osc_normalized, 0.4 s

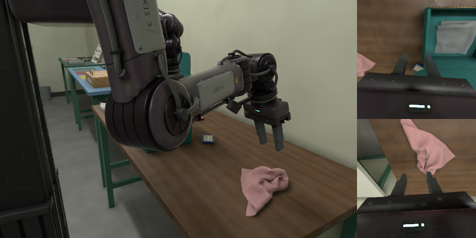R 486 -76 173, 29 -4 -96, -12 99 -8, 45. L 331 289 193, 6 0 -100, -6 100 0, 40. Base. Camera 51 -548 446, 32 89 -33, 94 -34 0

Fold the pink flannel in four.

[-0.104, -0.085, -0.023, 0.009, 0.027, 0.001, 0.19, 0.084, -0.305, -0.015, 0.009, -0.001, -0.074, 0.22, 0.000, 0.000, 0.000]
